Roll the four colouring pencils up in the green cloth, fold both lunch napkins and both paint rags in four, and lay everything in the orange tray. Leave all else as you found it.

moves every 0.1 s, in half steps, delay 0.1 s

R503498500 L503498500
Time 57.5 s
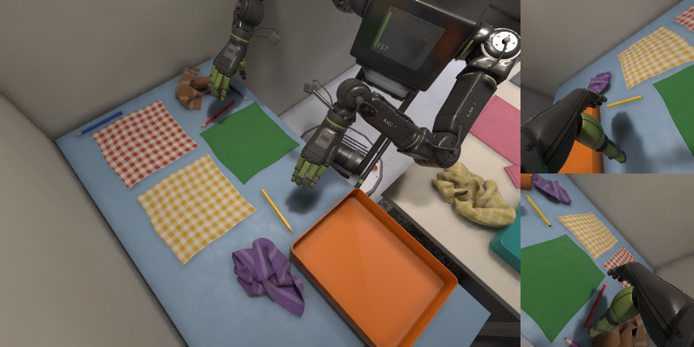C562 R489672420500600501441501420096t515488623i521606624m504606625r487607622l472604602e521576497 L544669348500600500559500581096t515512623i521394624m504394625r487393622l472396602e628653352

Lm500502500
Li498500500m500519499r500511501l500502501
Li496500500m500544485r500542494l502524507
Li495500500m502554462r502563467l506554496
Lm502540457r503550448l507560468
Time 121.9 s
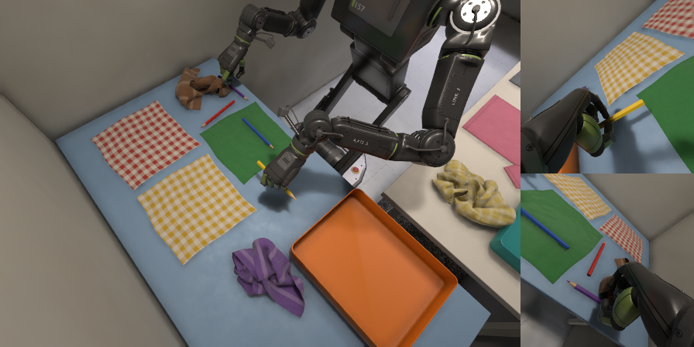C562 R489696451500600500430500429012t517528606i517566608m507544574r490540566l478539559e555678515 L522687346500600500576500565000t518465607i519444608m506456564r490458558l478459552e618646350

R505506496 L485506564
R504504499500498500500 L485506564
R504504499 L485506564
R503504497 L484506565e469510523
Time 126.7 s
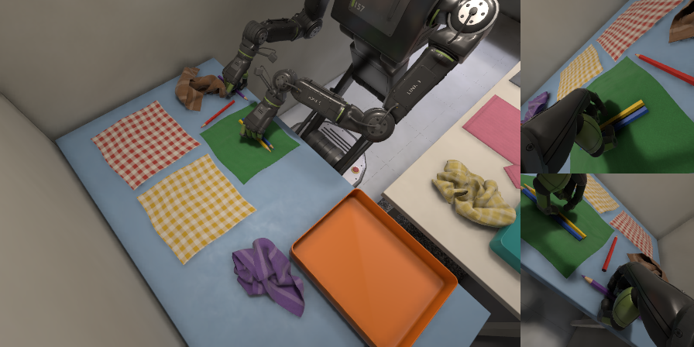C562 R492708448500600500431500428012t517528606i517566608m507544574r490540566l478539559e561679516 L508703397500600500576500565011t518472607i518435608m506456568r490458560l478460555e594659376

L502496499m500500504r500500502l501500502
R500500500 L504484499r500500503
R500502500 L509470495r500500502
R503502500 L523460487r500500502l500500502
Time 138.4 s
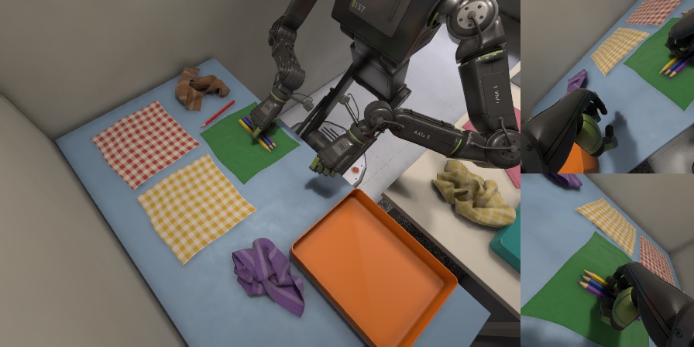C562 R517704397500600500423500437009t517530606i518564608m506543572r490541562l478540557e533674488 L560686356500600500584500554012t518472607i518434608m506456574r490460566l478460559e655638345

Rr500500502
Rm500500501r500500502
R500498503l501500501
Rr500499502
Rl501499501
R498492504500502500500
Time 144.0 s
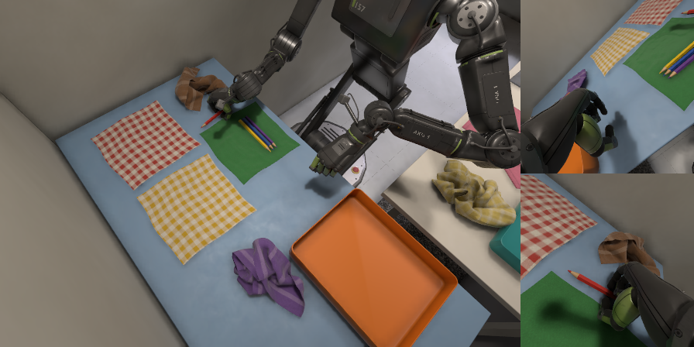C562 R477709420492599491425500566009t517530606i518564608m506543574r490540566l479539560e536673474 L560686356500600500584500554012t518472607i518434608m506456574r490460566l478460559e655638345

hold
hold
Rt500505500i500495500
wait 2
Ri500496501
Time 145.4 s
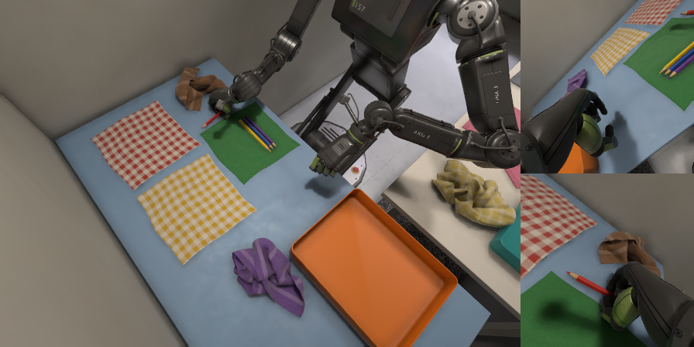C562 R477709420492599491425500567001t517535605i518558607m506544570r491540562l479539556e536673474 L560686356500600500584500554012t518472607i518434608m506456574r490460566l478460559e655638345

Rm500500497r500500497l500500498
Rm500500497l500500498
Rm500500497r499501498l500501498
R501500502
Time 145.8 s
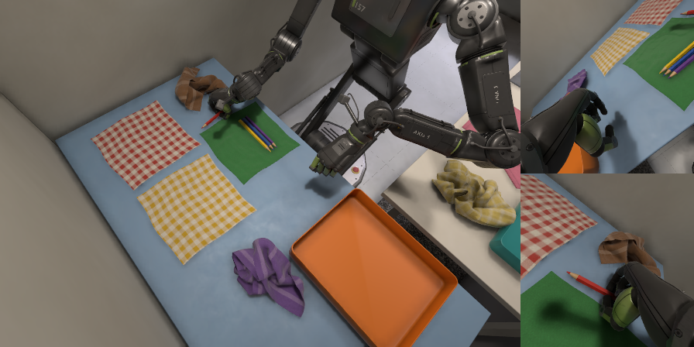C562 R477709420492599491425500567001t517535605i518558607m506544566r491540559l479539554e536673474 L560686356500600500584500554012t518472607i518434608m506456574r490460566l478460559e655638345

R501496502
R501492502m500501499r500501499l500501499
R500484503
R500480503t501503499i501497499r500501499
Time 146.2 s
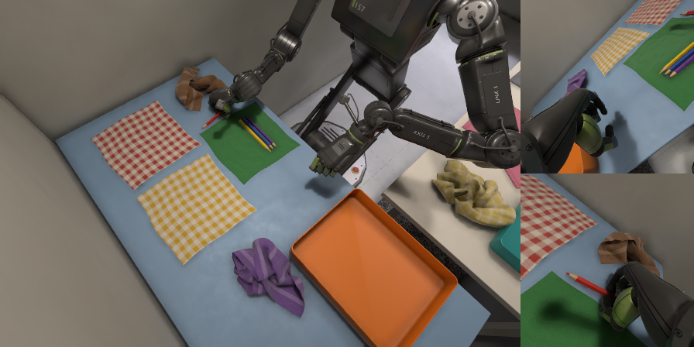C562 R477708420492599491425500566001t517535605i519557607m506544564r490541558l479541552e536673474 L560686356500600500584500554012t518472607i518434608m506456574r490460566l478460559e655638345

R500480503r500501499
R500480503
R500480503i500497499
R501480502t500503499
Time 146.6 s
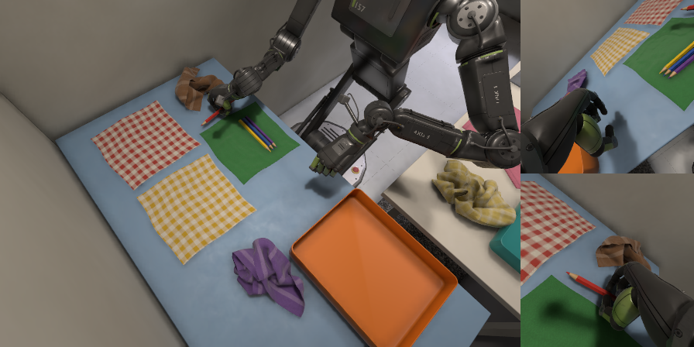C562 R477704420492599491425500566001t518535605i519557607m506545564r490542557l479541552e536672474 L560686356500600500584500554012t518472607i518434608m506456574r490460566l478460559e655638345

R504478502500498500500e490498503
R509470498500490500500
R516462495500480500500
R524462491500474500500
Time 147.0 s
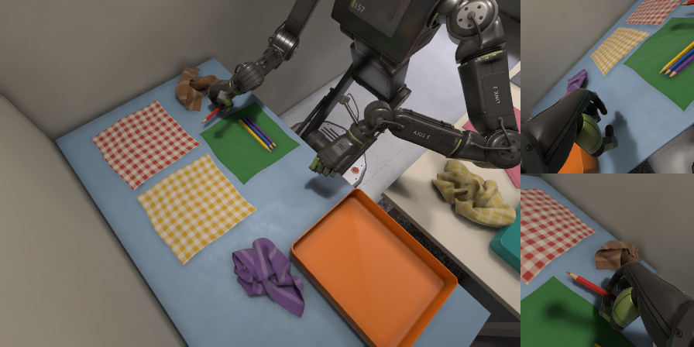C562 R478698419492599491422500562000t518535605i519557607m506545564r490542557l479541552e534672474 L560686356500600500584500554012t518472607i518434608m506456574r490460566l478460559e655639345

R525474487500472500500
R523486487500472500500
R516494492500472500500
R513498494500474500500
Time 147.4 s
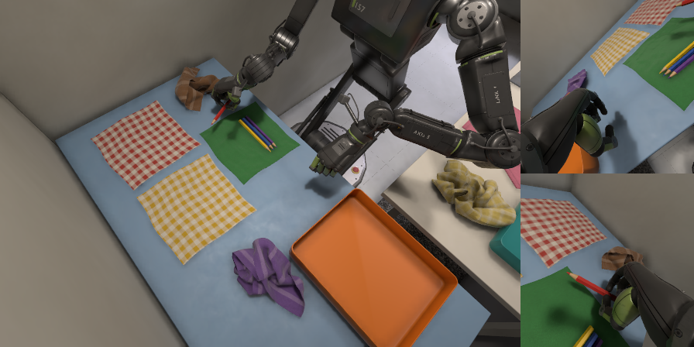C562 R483694416494599489410500544000t518535605i519557607m506545564r490542557l479541552e534673477 L560686356500600500584500554012t518472607i518434608m506456574r490460566l478460559e655639345

R516500492499474498500
R521500488500472500500
R523500487500472500500
R521498488500472500500
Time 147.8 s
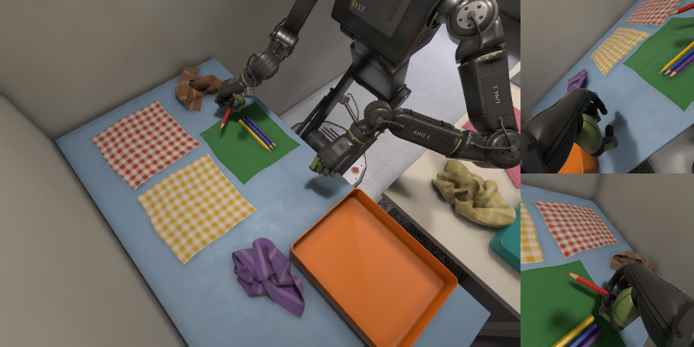C562 R487694414497599489403500525000t518535605i519557607m506545564r490542557l479541552e534674481 L560686356500600500584500554012t518472607i518434608m506456574r490460566l478460559e655639345

R521498488498472501500
R523500487497474500500e494498518
R523500487499474498500
R521498488500472500500
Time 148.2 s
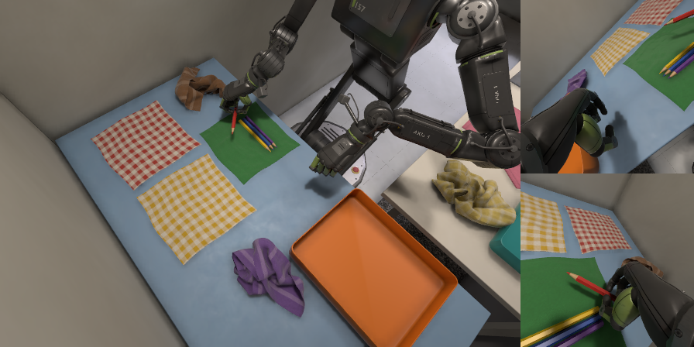C562 R492694410499599488400500504000t518535605i519557607m506545564r490542557l479541552e534674485 L560686356500600500584500554012t518472607i518434608m506456574r490460566l478460559e655638345

R523500487500472500500
R523500487500472500500
R523498487500472500500
R523498487500474500500
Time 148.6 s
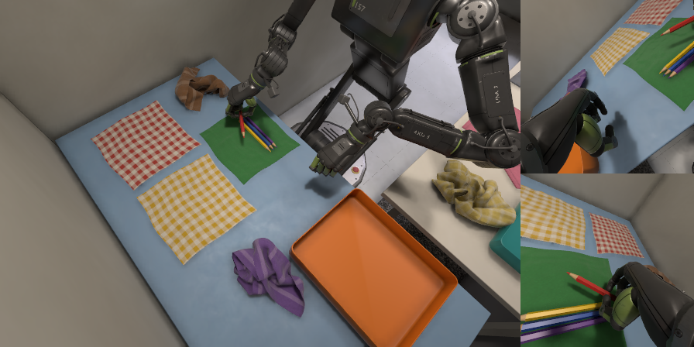C562 R497694407502599488402500483000t518535605i519557607m506545564r490542557l479541552e533674487 L560686356500600500584500554012t518472607i518434608m506456574r490460566l478460559e655638345

R523498487498474501500
R520498486497472500500
R521500488499472498500
R521498488500472500500
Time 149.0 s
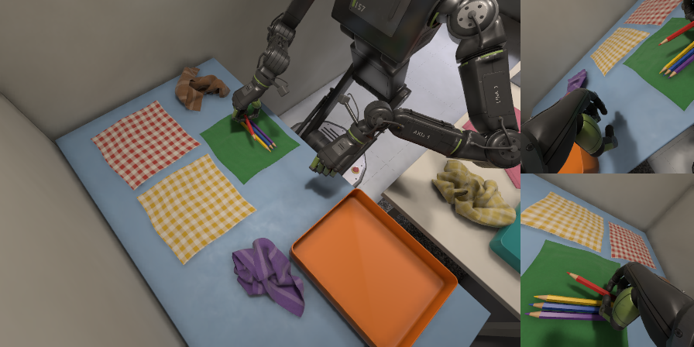C562 R502694403505599489407500462000t518535605i519557607m506545564r490542557l479541552e532674490 L560686356500600500584500554012t518472607i518434608m506456574r490460566l478460559e655638345

R521498488500472500500
R517498489500474500500
R512500493500474500500
R509500495500476500500
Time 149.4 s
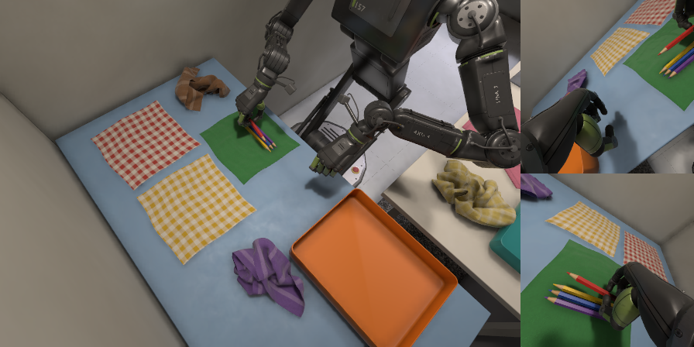C562 R506695400507599490417500444000t518535605i519557607m506545564r490542557l479541552e530673491 L560686356500600500584500554012t518472607i518434608m506456574r490460566l478460559e655638345

R509502495500484500500
R512506495499492498500
R513508494497496500500
R509512495
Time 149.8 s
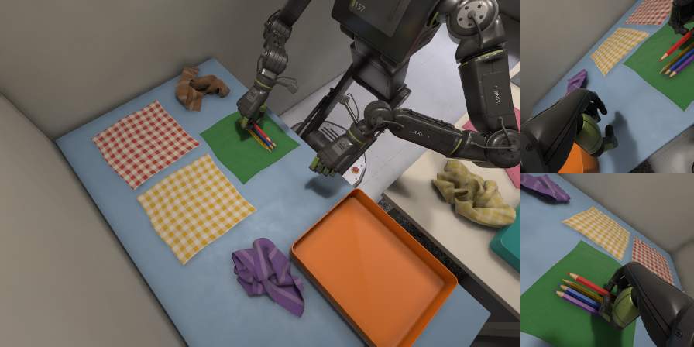C562 R508696399508599491424500435000t518535605i519557607m506545564r490542557l479541552e528672492 L560686356500600500584500554012t518472607i518434608m506456574r490460566l478460559e655638345

R504516499e500500500
R503518500
R501518502
R501516502500500500500
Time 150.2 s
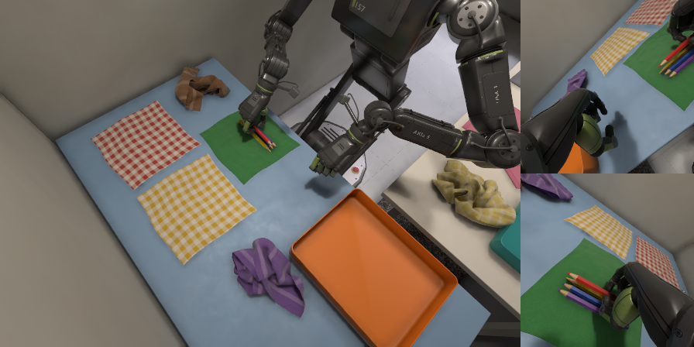C562 R509700398508599490424500435000t518535605i519557607m506545564r490542557l479541552e529673492 L560686356500600500584500554012t518472607i518434608m506456574r490460566l478460559e655638345

R500510503
R500506503
hold
hold
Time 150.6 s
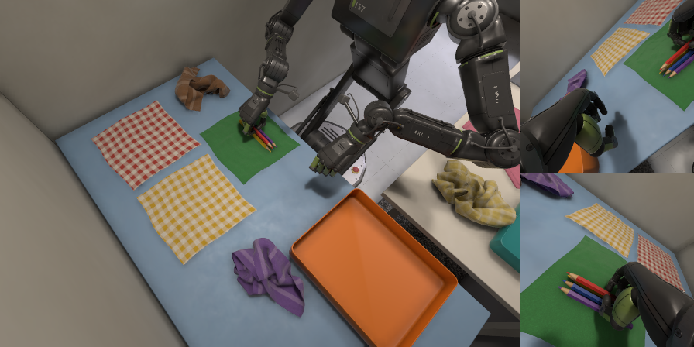C562 R510702398508599491424500435000t518535605i519557607m506545564r490542557l479541552e530673493 L560686356500600500584500554012t518472607i518434608m506456574r490460566l478460559e655638345

hold
R500502503
R500508503
R499510506
R499506506t500502500
